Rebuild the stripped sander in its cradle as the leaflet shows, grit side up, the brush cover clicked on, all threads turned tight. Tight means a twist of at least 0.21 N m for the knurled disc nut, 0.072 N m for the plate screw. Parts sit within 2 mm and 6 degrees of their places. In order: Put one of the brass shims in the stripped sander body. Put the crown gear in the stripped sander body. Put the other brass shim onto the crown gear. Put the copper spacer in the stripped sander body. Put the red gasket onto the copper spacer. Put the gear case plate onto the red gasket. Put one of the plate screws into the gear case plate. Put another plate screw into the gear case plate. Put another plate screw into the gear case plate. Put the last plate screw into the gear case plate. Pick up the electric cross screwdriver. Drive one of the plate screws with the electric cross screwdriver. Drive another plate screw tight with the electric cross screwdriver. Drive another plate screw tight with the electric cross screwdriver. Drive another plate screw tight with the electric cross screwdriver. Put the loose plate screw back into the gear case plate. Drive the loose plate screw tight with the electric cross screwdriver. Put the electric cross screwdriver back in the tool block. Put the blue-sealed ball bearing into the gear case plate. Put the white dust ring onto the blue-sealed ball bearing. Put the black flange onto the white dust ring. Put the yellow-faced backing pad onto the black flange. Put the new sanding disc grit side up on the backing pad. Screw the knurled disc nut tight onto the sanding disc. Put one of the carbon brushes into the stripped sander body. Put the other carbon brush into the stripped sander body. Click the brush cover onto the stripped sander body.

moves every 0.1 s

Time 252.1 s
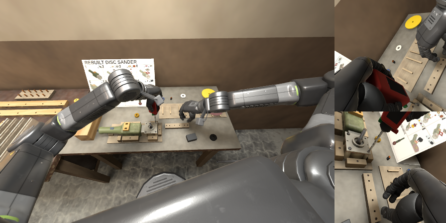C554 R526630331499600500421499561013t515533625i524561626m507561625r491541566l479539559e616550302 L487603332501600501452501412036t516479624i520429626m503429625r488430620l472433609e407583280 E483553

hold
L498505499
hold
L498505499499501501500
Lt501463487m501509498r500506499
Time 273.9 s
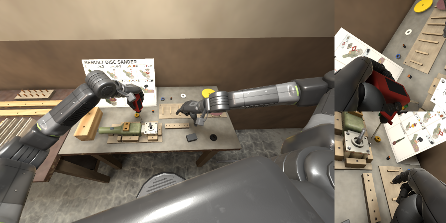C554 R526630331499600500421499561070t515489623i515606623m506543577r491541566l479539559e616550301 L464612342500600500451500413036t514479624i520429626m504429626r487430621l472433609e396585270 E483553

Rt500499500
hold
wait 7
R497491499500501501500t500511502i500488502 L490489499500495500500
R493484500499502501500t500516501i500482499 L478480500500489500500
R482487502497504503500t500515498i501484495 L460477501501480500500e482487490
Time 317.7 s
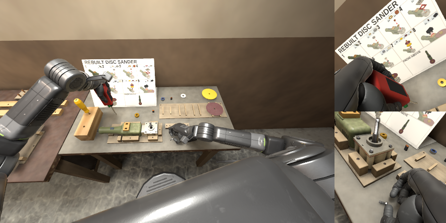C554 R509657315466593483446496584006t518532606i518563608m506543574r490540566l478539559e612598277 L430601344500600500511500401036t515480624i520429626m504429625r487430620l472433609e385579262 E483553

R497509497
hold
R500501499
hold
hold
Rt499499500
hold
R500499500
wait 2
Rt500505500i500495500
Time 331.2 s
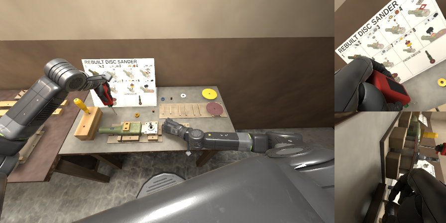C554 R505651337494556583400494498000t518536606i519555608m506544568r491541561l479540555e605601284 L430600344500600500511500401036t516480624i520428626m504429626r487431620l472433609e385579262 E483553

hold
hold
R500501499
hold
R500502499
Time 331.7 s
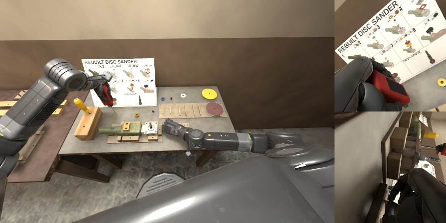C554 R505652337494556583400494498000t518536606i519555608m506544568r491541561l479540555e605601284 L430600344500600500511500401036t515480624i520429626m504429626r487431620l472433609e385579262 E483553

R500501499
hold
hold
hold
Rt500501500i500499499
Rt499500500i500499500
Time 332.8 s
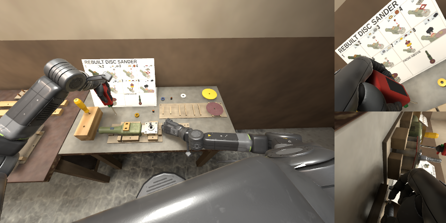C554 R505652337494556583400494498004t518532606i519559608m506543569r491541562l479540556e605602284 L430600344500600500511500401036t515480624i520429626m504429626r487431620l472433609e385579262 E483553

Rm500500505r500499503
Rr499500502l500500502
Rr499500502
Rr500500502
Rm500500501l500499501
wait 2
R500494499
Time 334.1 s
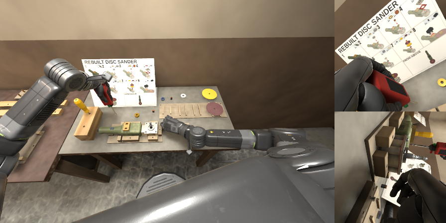C554 R505645336494556583400494498008t517531607i518564608m506543574r490540566l478539559e607598287 L430600344500600500511500401036t515480624i520429626m504429626r487431620l472433609e385579262 E483553

hold
hold
Rt500499501i500501502m500500501
Rt501493509i499510511m499501510
Rt501480516i500524517m498515534
Rt499467515i503533513m499537546
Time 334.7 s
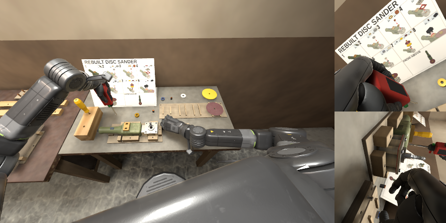C554 R505644337494556583400494498034t518517620i517583624m505550600r490540566l478539559e607598287 L430600344500600500511500401036t515480624i520429626m504429626r487431620l472433609e385579262 E483553

Rt498469507i506529504m501557536
Rt498479500i506516499m502547515
Rt498490499i504506499m501526502
Rt499495499m500510499
Rm500504500
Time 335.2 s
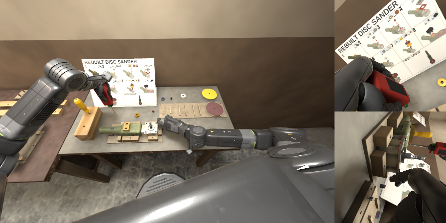C554 R505644336494556583400494498096t515488623i524606624m506606625r490540566l478539559e607598287 L430600344500600500511500401036t515480624i520429626m504429626r487431620l472433609e385579262 E483553

hold
R500494499499501500500t500509501i500495501m500493500
R500485499497504500500t500515501i500489501m500488500
R499481499494510500500t499515501i500488501m500488500
R498485499490516500500t499513500i500489500m500488500
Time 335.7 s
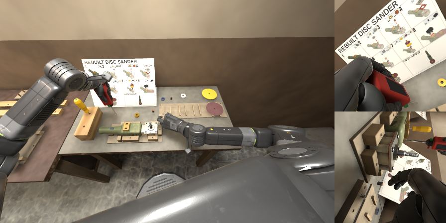C554 R505639336501560580400494506075t515504624i524593626m506594625r490540566l478539559e606597288 L430600344500600500511500401036t515480624i520429626m504429626r487431620l472433609e385579262 E483553

R497492498486519500500t500513500i500489500m500488500e480511511
R498494498485521501500t500514500i500490500m500488500e477513511
R498495499485521502500t500513500i500489500m500488500
R498496499486522504500t500510500i500489500m500488500
R499496500486522505500t500509500i500488500m500488500
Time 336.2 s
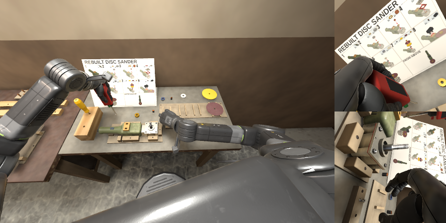C554 R505638335522578559409496540037t515522624i524576626m506574625r490540566l478539559e596604292 L430601344500600500511500401036t515480624i520429626m504429626r487431620l472433609e385579261 E483553

R499496499487522506500t500509500i500487500m500488500
R500496500487522506500t500501499i499497499m500498499
R500497500488522507500t501514496i499492498m500493498r500500498l501500499
R500497501489522508500t500503500i500496500m500496500r499500500l501500500
R500497500490522509500t500500501i500497501m500497501
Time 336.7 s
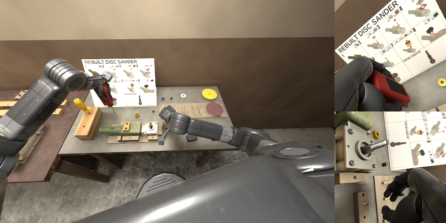C554 R505637335529590532429497571015t515533623i524564625m506563625r490540565l479539559e586610292 L430600344500600500511500401036t515480624i520429626m504429626r487431620l472433609e385579262 E483553

R501497500490522509500t500499501i500499500m500499500r500500501
R501497500491522510500t502515495i499492497m500492497r500500498l500500498e486508497
R502497500492522510500t500502500i500498500m500499500r501500500l500499500
R502497500493521511500t501506498i500496499m500497499r500500498l500500499
R502497500494522512500t499491503i501504502m500504502r500500501l500500501
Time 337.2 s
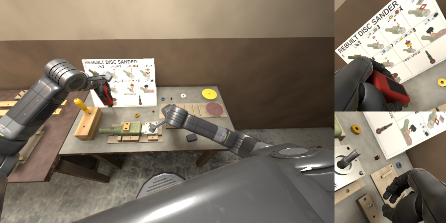C554 R505637334520598509459499591006t516538622i523559624m506560624r490540565l479539558e579615290 L430601344500600500511500401036t515480624i520429626m504429626r487431620l472433609e386579261 E483553

R502497500495522512500
R502498500496522512500i500503501
R503499500497522512500
R503504499498519511500
R502511499499513507500
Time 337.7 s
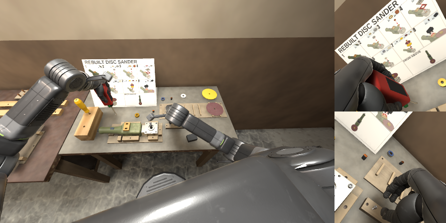C554 R506637334503600500490500600016t515531625i523562625m506563625r490540566l478539559e575620284 L430601344500600500511500401036t515480624i520429626m504429626r487431620l472433609e386579261 E483553

R501514498500507504500
hold
hold
hold
Lt499463487m500510496r501506499
hold
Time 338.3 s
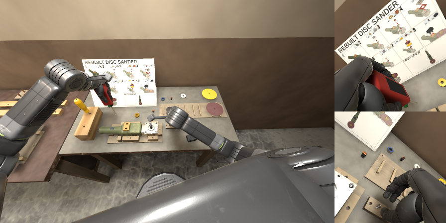C554 R506641334500600500496500600016t515531625i523562625m506563625r490540566l478539559e575621281 L430601344500600500511500401036t515479624i520429626m504429626r487430621l472433609e386579262 E483553

R501499500
hold
hold
hold
R501510499
R502520500 Lt502464487r501508498
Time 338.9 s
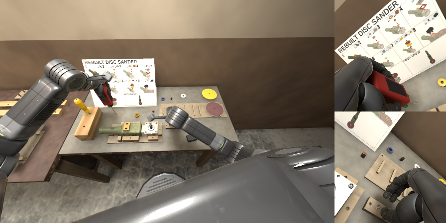C554 R506642334499600500496500600016t515531625i523562625m506563625r490540566l478539559e575621280 L430601344500600500511500401036t514479624i521429626m504428625r488430621l472433609e386579262 E483553

R502524499
R501518499
R501512499
R501507499500500500500
R501503499
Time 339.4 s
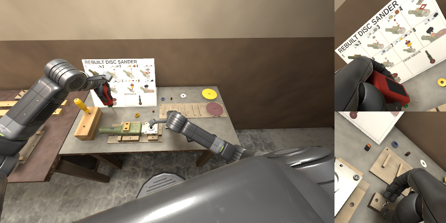C554 R506650335500600500496500600016t515531625i523562625m506563625r490540566l478539559e577622277 L430601344500600500511500401036t514479624i521429626m504429625r488430621l472433609e386579262 E483553

hold
hold
hold
Lt503463487
hold
hold
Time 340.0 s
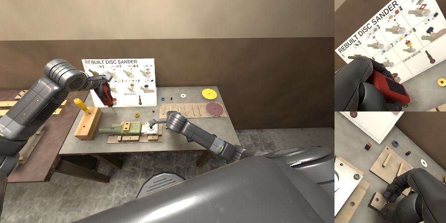C554 R506651334500600500496500600016t515531625i523562625m506563625r490540566l478539559e577622277 L430601344500600500511500401036t515479624i521429626m504429625r488430621l472433609e386579262 E483553

Rt500506500i500495500m500495500
hold
Rt500506500i500494500m500495500
Rt500505500i500494500m500495500
Rt500505500i500494500m500495500
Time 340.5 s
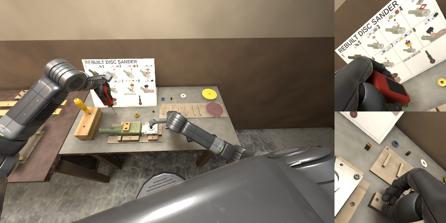C554 R506651335500600500496500600002t515538625i524555626m506556626r490540566l478539559e577622277 L430601344500600500511500401036t515479624i521429626m504429625r488430621l472433609e386579262 E483553

Rt500502500i500494500m500494500
Rt500503499i500498499m500499499
Rr500500499l501500499
hold
Rr500501498
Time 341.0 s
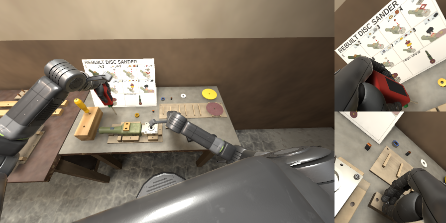C554 R506651334500600500496500600001t515538625i524553626m506555625r490540565l479539558e577622277 L430601344500600500511500401036t515479624i521429626m504429625r488430621l472433609e386579262 E483553

hold
hold
R500496500e501499504
R500492500e501498506
R501487500
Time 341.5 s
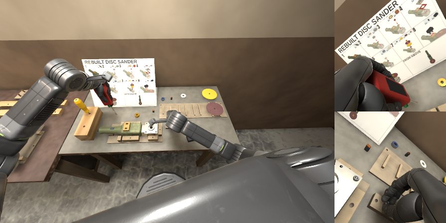C554 R506649335500600500496500600001t515538625i524554626m506555625r490541564l479539558e577622278 L430601344500600500511500401036t515479624i521429626m504429625r488430621l472433609e386579262 E483553

R501484499
R501488499
hold
R500498499
hold
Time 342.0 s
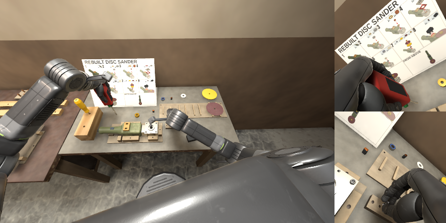C554 R506645335500600500496500600001t515538625i524554626m506555625r490541564l479539558e576621279 L430600344500600500511500401036t515479624i521429626m504429625r488430621l472433609e386579262 E483553

hold
R500491507
R497483515
R486481526
R472486528
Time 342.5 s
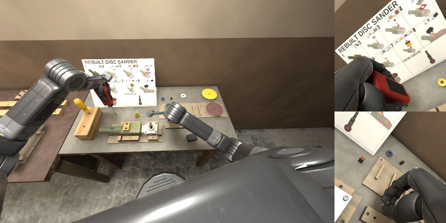C554 R503640341500600500496500600001t515538625i524554626m506555625r490541564l479539558e573620284 L430600344500600500511500401036t515479624i521429626m504429625r488430621l472433609e385579262 E483553

R458488520 Lt503463487m500510497
R450487507
R446485496
R448484488e452494510
R456486477e460496504
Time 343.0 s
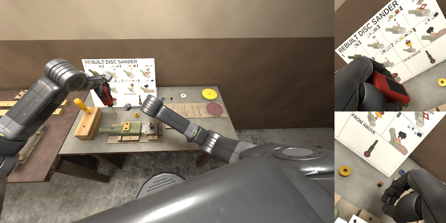C554 R482635343500600499496501600001t515538625i524554626m506555625r490541564l479539558e550619292 L430601344500600500511500401036t516480624i521429626m504429625r488431621l472433609e386579261 E483553

R467489468
R482498466
R495504470
R502505482
R503502492
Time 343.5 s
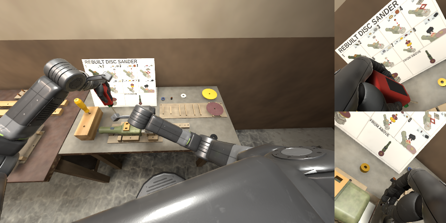C554 R473634330500600500496500600001t515538625i524554626m506555625r490541564l479539558e543620288 L430600344500600500511500401036t516480624i521429626m504429625r488431621l472433609e386579262 E483553

hold
R501500500
hold
R501501500
R502504501
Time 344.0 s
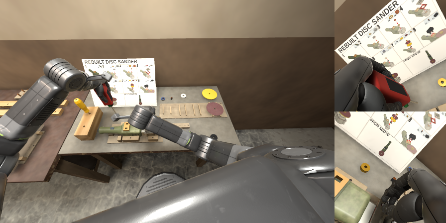C554 R473635330500600500496500600001t515538625i524554626m506555625r490541564l479539558e543620288 L430600344500600500511500401036t516480624i521429626m504429625r488431621l472433609e386579262 E483553

R502505502
hold
hold
hold
R501501500
R501503500
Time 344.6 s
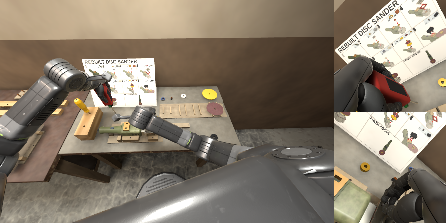C554 R473636331500600500496500600001t515538625i524554626m506555625r490541564l479539558e544621288 L430600344500600500511500401036t516480624i521429626m504429625r488431621l472433609e386579262 E483553

hold
hold
hold
R501498499
R501496499
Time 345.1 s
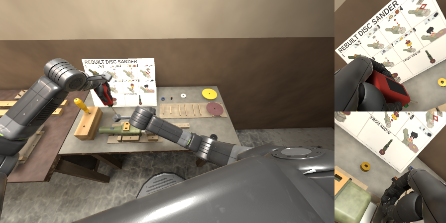C554 R473637331500600500496500600001t515538625i524553625m506555625r490541564l479539558e544621287 L430600344500600500511500401036t516480624i521429626m504429625r488431621l472433609e386579262 E483553

hold
R500497500
R500500501
R500502500
R501503500
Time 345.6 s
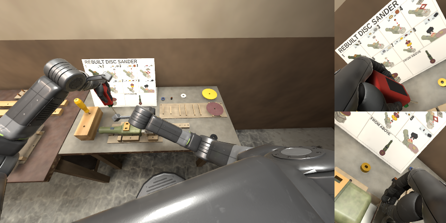C554 R473637331500600500496500600001t515538625i524553625m506555625r490541564l479539558e544620288 L430600344500600500511500401036t516480624i521429626m504429625r488431621l472433609e386579262 E483553

R501501499
hold
Lt501463487r501508497
hold
R501498499
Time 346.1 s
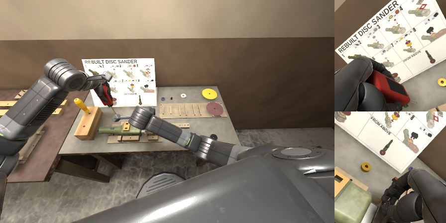C554 R473637331500600500496500600001t515538625i524553625m506555625r490541564l479539558e544621287 L430600344500600500511500401036t516480624i521429626m504429625r488431620l472433609e386579262 E483553

R501496499
R502495499
R503496498 Lr501507498
R504499497
R503503498
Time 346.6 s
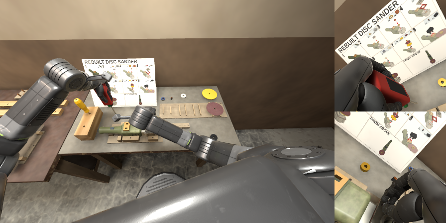C554 R473636331500600500496500600001t515539625i524553625m506555625r490541564l479539558e544621287 L430600344500600500511500401036t515480624i521429626m504429625r488431620l472433609e386579262 E483553

R502504499
hold
hold
hold
hold
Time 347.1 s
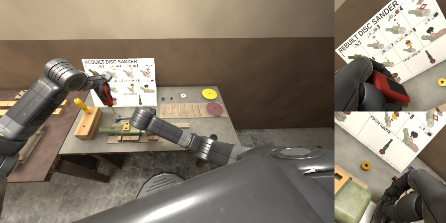C554 R473637331500600500496500600001t515539625i524553625m506555625r490541564l479539558e544621287 L430600344500600500511500401036t515480624i521429626m504429625r488431620l472433609e386579262 E483553

hold
R502500499
hold
hold
hold
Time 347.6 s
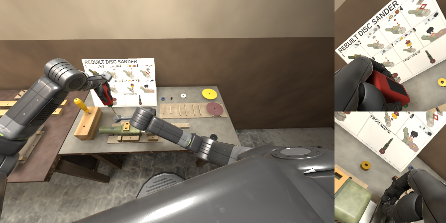C554 R473637331500600500496500600001t515539625i524553625m506555625r490541564l479539558e545621287 L430600344500600500511500401036t515480624i521429626m504429625r488431620l472433609e386579262 E483553

R501500500
hold
hold
hold
hold
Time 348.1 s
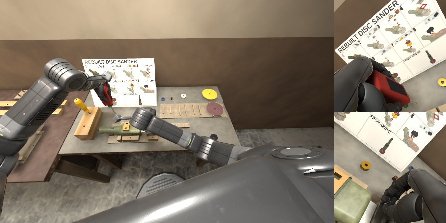C554 R473638331500600500496500600000t515539625i524553625m506555625r490541564l479539558e545621287 L430600344500600500511500401036t515480624i521429626m504429625r488431620l472433609e386579262 E483553

R502501499l500500499
R502502499
Ri499498499
R501500500m500499500
hold
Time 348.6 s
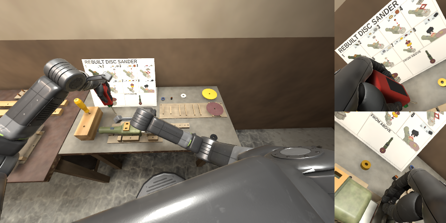C554 R474639331500600500496500600000t515540624i523552625m506554625r490541564l479539557e545621286 L430600344500600500511500401036t515480624i521429626m504429625r488431620l472433609e386579262 E483553

hold
hold
hold
R500499498i500500501
Rt500499500i500502501m500501500r500500501l500500501
Rt500498500i500503500r500500502l500500502 Lt500463486r500506498
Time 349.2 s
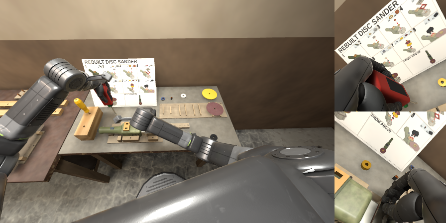C554 R473639331500600500496500600000t515540624i523553626m506554625r490541564l479539558e545621286 L430600344500600500511500401036t515480624i521429626m504429625r488431620l472433609e386579262 E483553

Rt500497500i500503500m500502500
Rt500498500
Rr500499501
hold
hold
